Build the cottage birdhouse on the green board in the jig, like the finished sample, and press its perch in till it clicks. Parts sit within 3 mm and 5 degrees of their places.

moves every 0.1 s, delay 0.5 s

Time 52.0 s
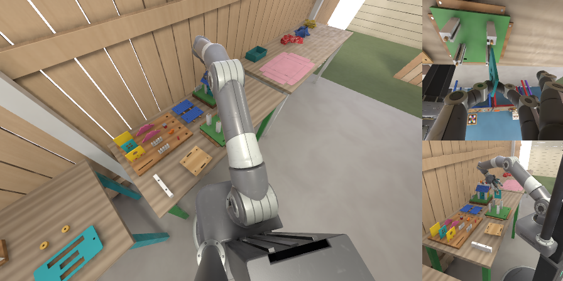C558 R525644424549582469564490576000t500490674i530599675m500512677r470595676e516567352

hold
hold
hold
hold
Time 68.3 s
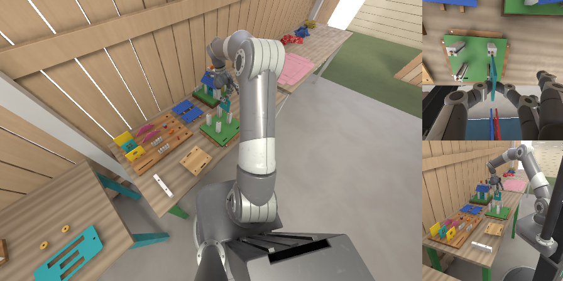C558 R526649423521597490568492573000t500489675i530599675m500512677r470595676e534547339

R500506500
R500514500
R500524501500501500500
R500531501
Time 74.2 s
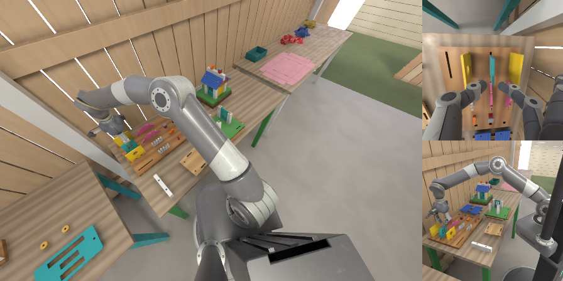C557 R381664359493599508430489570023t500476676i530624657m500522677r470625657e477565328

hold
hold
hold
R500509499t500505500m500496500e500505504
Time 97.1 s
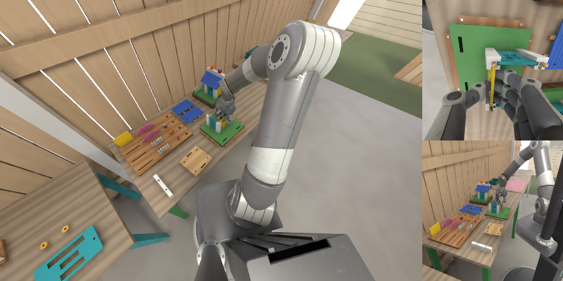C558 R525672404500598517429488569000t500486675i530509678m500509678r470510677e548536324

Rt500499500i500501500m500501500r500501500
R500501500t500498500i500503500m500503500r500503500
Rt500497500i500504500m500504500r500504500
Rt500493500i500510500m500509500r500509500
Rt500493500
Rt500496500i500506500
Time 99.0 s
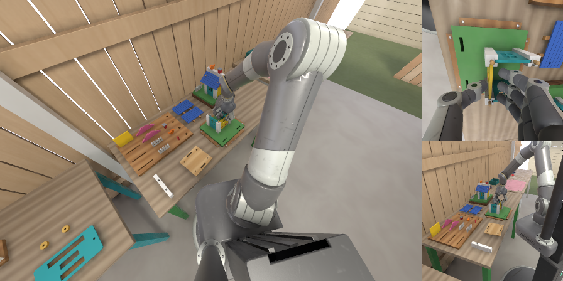C558 R523666404500598517429487570021t500477676i530521678m500521678r470521678e548534322

R438493488498500503500
R439495488497500503500
R437495488
R437496487498499502500
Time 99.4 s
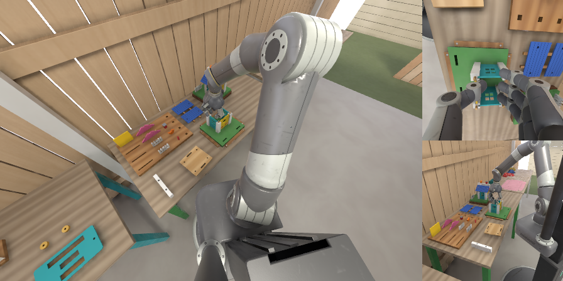C558 R500657399498599515429488569023t500476676i530522678m500522678r470522678e540531318

R438497487498499503500
R438498488498500503500
R438498488498500502500
R438499487498499502500
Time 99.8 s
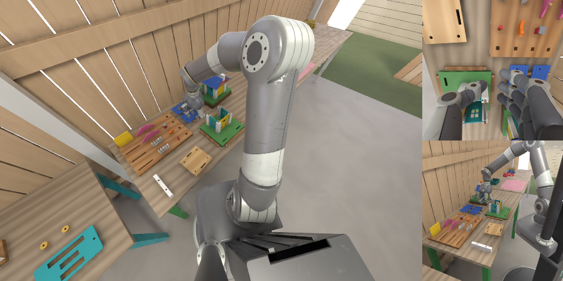C558 R473654394495599512430488570023t500476676i530522678m500522678r470522678e531534321

R438501487499499503500
R439502488499500503500e470521512
R438502488498500503500
R438503488
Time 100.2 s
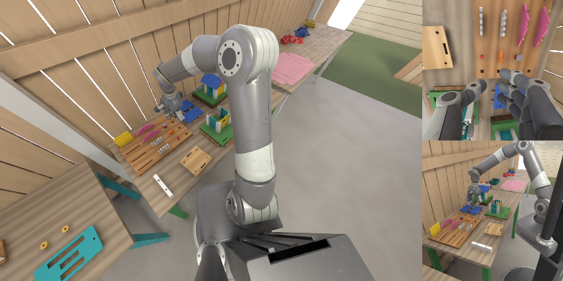C558 R445653388492599508429489570023t500476676i530522678m500522678r470522678e518539326

R438504487499499503500
R438505487498499503500
R439507489498500503500
R440510489499500503500
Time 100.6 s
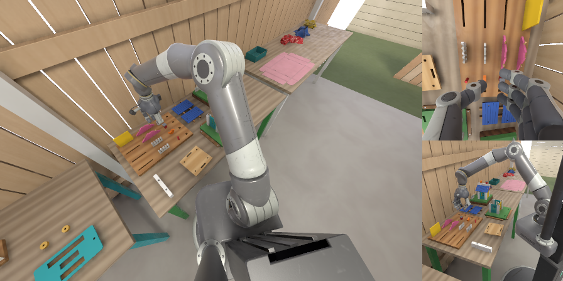C558 R417653382489599505429489570023t500476676i530522678m500522678r470522678e504548331

R442513488499500503500
R450516490
R463521493500499502500
R477520496
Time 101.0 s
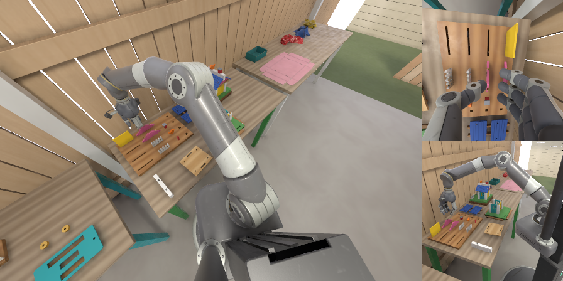C558 R393655377487599502429489570023t500476676i530522678m500522678r470522678e490558333

R491514500
R499508501500500501500
R501505501
R501503501
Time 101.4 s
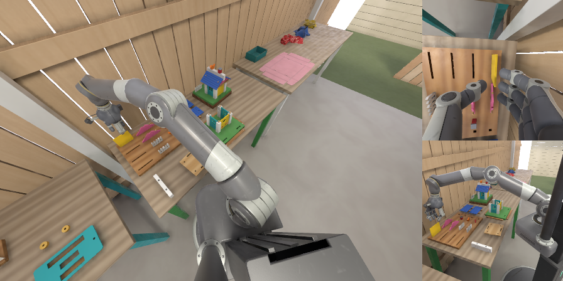C558 R370661371484599500429489570023t500476676i530522678m500522678r470522678e471577329

hold
hold
hold
R500500500
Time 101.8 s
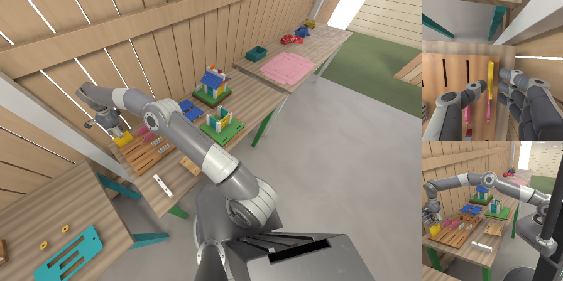C558 R365668371483599500429488570023t500476676i530522678m500522678r470522678e465586328

R500504500t500506500i500495500m500495500r500495500
R500511500
R500517500t500506500i500495500m500495500r500495500
R501517500t500506500i500495500m500495500r500495500
R501512500t500506500i500495500m500495500r500495500
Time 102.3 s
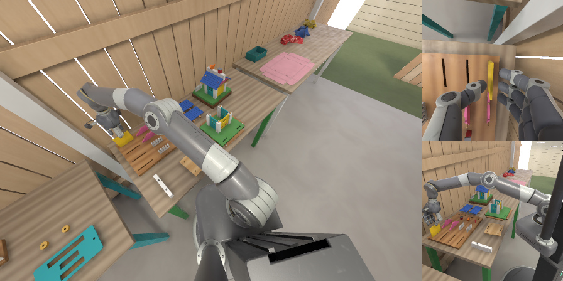C558 R366668371483599500429488570023t500476676i530522678m500522678r470522678e465585329

Rt500506500i500495500m500495500r500495500
R500500500t500506500i500495500m500495500r500495500
Rt500501500i500494500m500495500r500495500
Rt500505498i500497499m500498499r500498499
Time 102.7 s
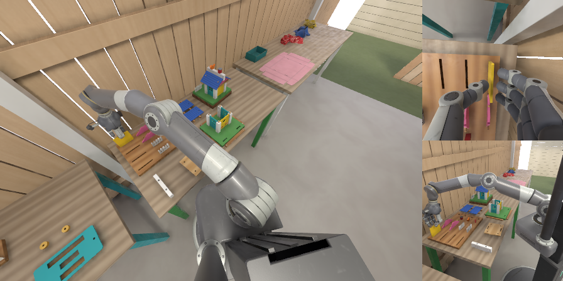C558 R366673371483599500429488570013t500481676i530517678m500517678r470517678e465588329

R500497500t500516492i500493496m500493496r500493496
R500491500t500527485i500488494m500488494r500488494
R504482501t500529483i500486493m500486493r500486493
R511475503m500486494r500486494
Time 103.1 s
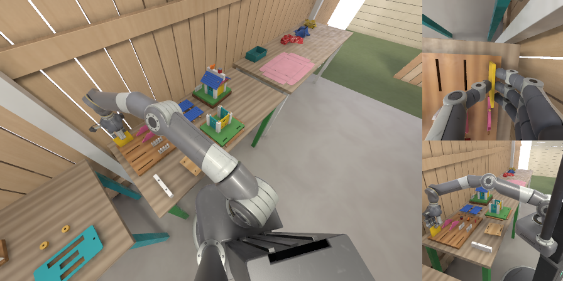C558 R366675371483599500429488570003t500486677i530512679m500512679r470512679e465588329

R523473508t500527485e522471509
R539473513i500486494e535461513
R550474517500500499500e543458512
R555476518
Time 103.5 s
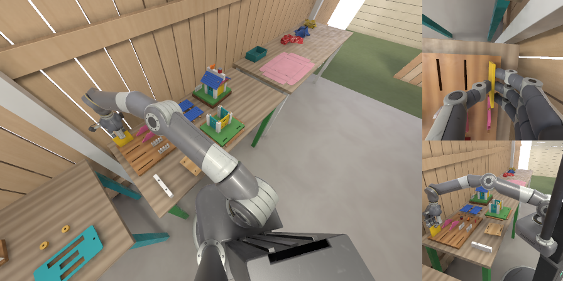C558 R366673371483599500429488570000t500488675i530511678m500511678r470511678e466586329

R556480518500500499500
R557483518
R557484518
R558485519500500499500
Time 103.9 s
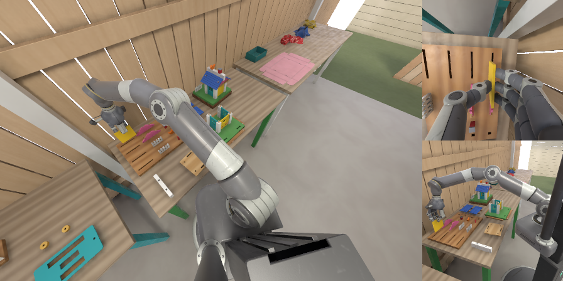C558 R379661375483599500429488570000t500488675i530511678m500511677r470511677e480570334

R558486520
R557487519500500499500
R558488519500500498500
R558489519e534487496
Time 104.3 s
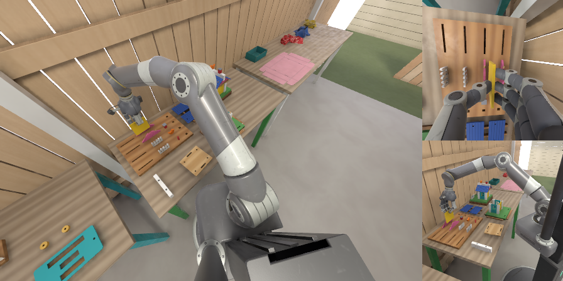C558 R403653384483599501429487569000t500488675i530511678m500511677r470511677e499555335

R558489519
R558490520500500499500
R558490519
R558491519
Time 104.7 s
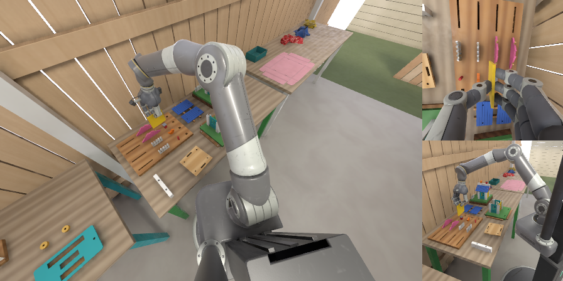C558 R429647392484599502429487570000t500488675i530511678m500511677r470511677e515545333

R558492519500500499500
R559493520500500498500
R558494520
R558495520
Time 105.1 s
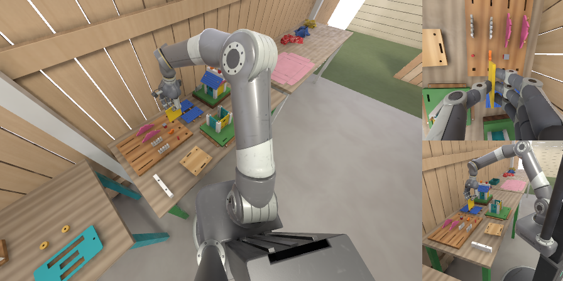C558 R454642401485599502429487569000t500488675i530511678m500511677r470511677e529540330

R557498519501500499500e523501500
R552501516
R540506513
R523512508
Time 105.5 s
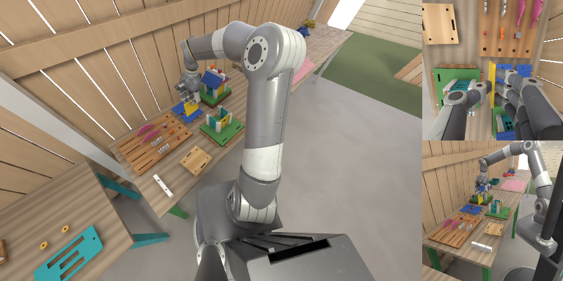C558 R480638410486599503429488569000t500488675i530511678m500511677r470511677e539538328

R510514504
R503512501
R501508500
R500505500
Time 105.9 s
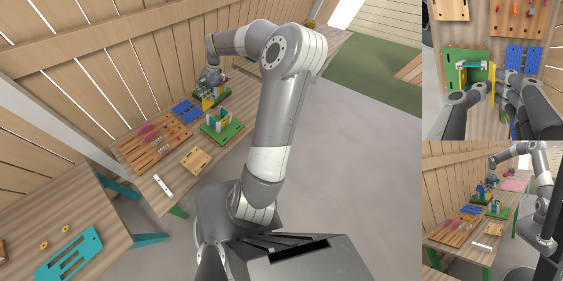C558 R504638418486599503429488569000t500488675i530511678m500511677r470511677e548539329

R500503500
hold
hold
hold
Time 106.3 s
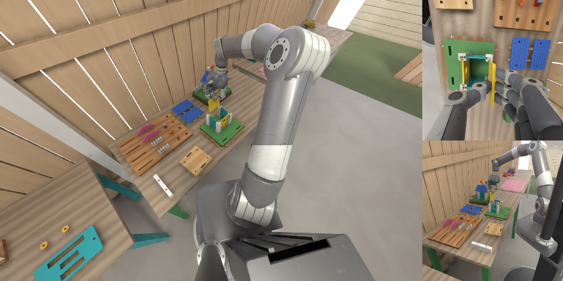C558 R508644419487599503429488569000t500488675i530511678m500511677r470511677e550541330

hold
hold
hold
hold
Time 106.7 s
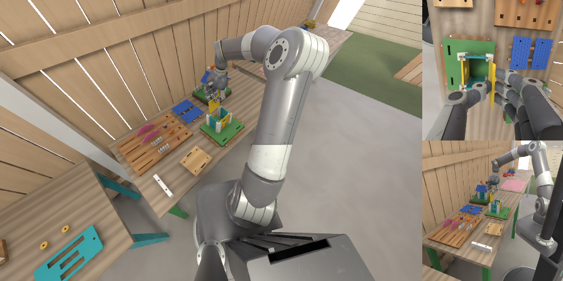C558 R509645419487599503429488569000t500488675i530511678m500511677r470511677e550541331

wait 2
R500502500500501500500
R500504500
R500504500
R500503500
R500502500
R500502499
R499502499
R499502499
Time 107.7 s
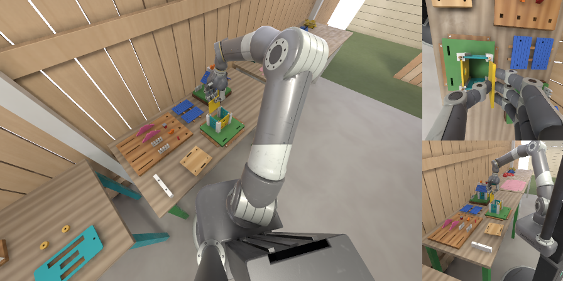C558 R508646419487599504429488570000t500488675i530511678m500511677r470511677e550541331

R500502500
R501502501498500501500
R502502502498500502500
R502502502499500502500
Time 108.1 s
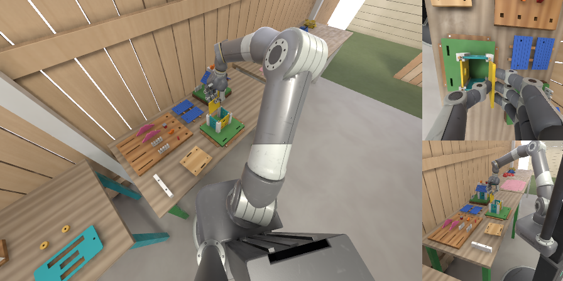C558 R508647419487599504429488570000t500488675i530511678m500511677r470511677e549541331

R502502501499500502500
R502502501498500502500
hold
hold
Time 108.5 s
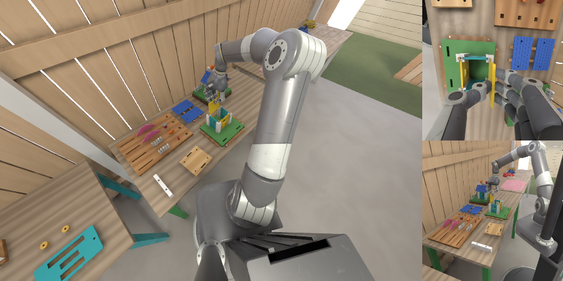C558 R509648420486599502430489570000t500488675i530511678m500511677r470511677e550543332

hold
hold
hold
R500506500
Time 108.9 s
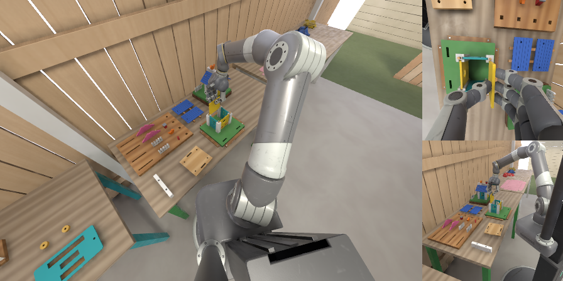C558 R509649420483599500430488570000t500488675i530511678m500511677r470511677e552544334

R500513500
R500524500
R500532500
R500535500
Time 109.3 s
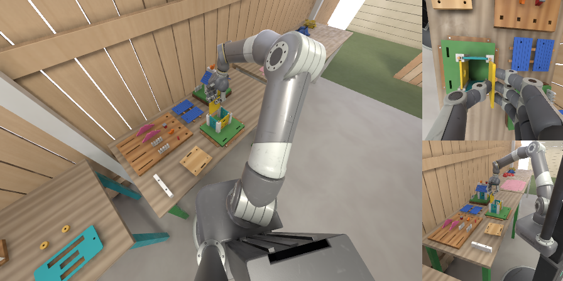C558 R509649420483599500430488570000t500488675i530511678m500511677r470511677e552544334

R500533500
R500527500500500500500
R500520500
R501511500
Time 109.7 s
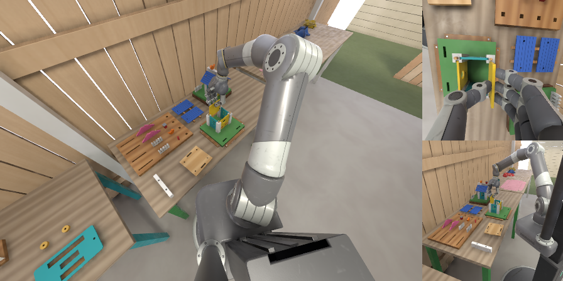C558 R509659420483599499430488570000t500488675i530511678m500511677r470511677e552547337

R501505500
hold
hold
Rt500514494i500492497m500493497r500493497
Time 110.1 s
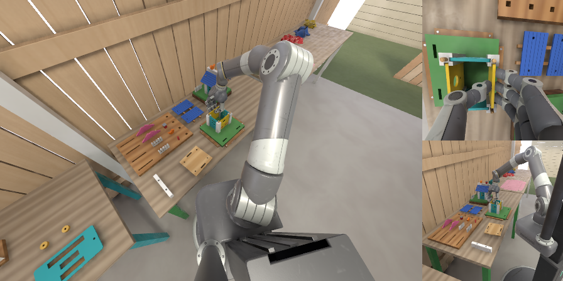C558 R509671420483599499430489570000t500488675i530511678m500511677r470511677e552552342

Rt500499500i500499500m500499500r500499500
Rt500499500i500501500m500501500r500501500
Rt500498500i500503500m500503500r500503500
Rt500497500i500504500m500504500r500504500
Rt500492500i500508500m500508500r500508500
Rm500506500r500506500
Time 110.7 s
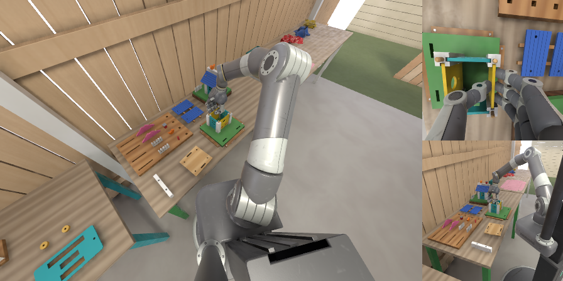C558 R509672420483599499430488570000t500488675i530511678m500511677r470511677e552553342

hold
hold
hold
R500499499
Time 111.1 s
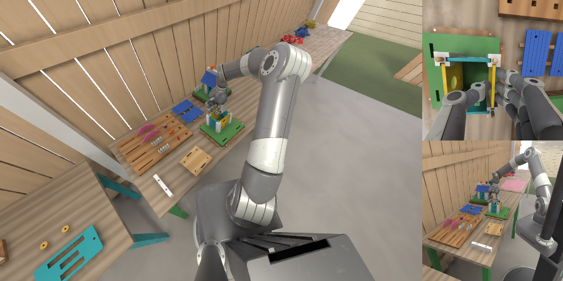C558 R509673420483599499430489570008t500484676i530515678m500515678r470515678e552553342

hold
R500495500
R500488500
R499477497500498500500t500491500i500508500m500509500r500509500e502491490
